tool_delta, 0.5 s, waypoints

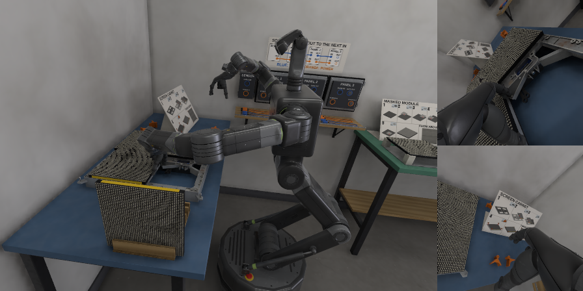R 25 324 1316, 1 100 0, -80 1 60, 94, tips 14 -7 124, 24 101 126, 6 102 126, -10 40 66, -22 39 59. L -237 581 915, -17 98 3, -19 0 -98, 89, tips 15 5 124, 24 -99 126, 7 -99 125, -10 -40 66, -21 -39 60. Base. Camera 651, 3 44 90, 100 -7 0

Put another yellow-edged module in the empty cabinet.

R500500500500500500501t500500500m500500500r500500500l500500500 L492500501500500500506t498503500i500498499m499497500r500500500l500500500 B500500500
